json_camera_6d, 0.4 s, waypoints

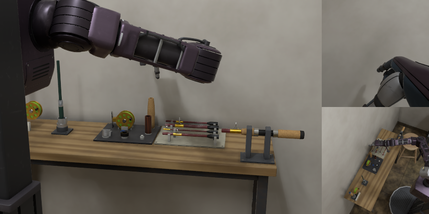R -23 -143 1534, -8 56 82, -24 -81 53, 61, tips 13 -11 103, 13 89 104, 5 36 63, -9 34 56, -18 32 50. Base. Camera 537, 0 -96 -28
{"arm": {"position": [-0.023, -0.143, 1.534], "rotation": [-0.969, 0.153, -0.194, -0.235, -0.812, 0.534], "gripper": 0.061, "thumb": [0.013, -0.011, 0.103], "index": [0.013, 0.089, 0.104], "middle": [0.005, 0.036, 0.063], "ring": [-0.009, 0.034, 0.056], "little": [-0.018, 0.032, 0.050]}, "base": [0.000, 0.000, 0.000]}

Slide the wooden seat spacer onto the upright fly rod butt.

{"arm": {"position": [-0.018, -0.092, 1.518], "rotation": [-0.887, -0.462, -0.022, 0.237, -0.495, 0.836], "gripper": 0.060, "thumb": [0.013, -0.010, 0.103], "index": [0.014, 0.089, 0.104], "middle": [0.005, 0.036, 0.063], "ring": [-0.009, 0.034, 0.056], "little": [-0.018, 0.032, 0.050]}, "base": [0.000, 0.000, 0.000]}
